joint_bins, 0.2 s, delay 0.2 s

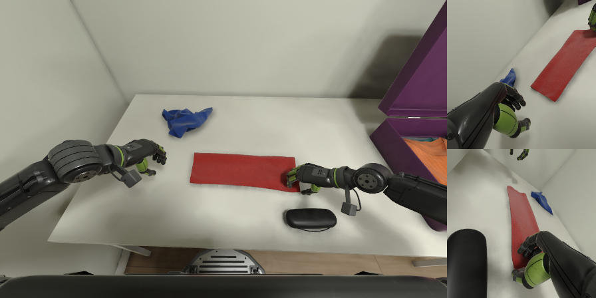R joints 23 80 -53 118 88 -30 -32, 358 -267 22, 6 6 -100, 56 82 9, 34, tips 15 22 124, 21 71 125, 4 71 126, -13 72 122, -28 74 109. L joints 20 67 -27 140 49 -67 35, 376 207 140, 8 -5 -100, -90 42 -10, 26, tips 15 -26 124, 21 -67 125, 4 -67 125, -12 -68 122, -27 -70 109. Torso joints 384. Base. Head 0 52. Camera 96 0 586, 62 0 -79, 0 -100 0

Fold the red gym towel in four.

128 126 128 126 128 128 126 91 128 128 128 128 128 128 128 128 128 128 128 128 128 128 128 128 128 128 128 128 128 128 69 128 128 128 128 128 128 128 128 128 128 128 128 128 128 128 128 128 128 128 128 128
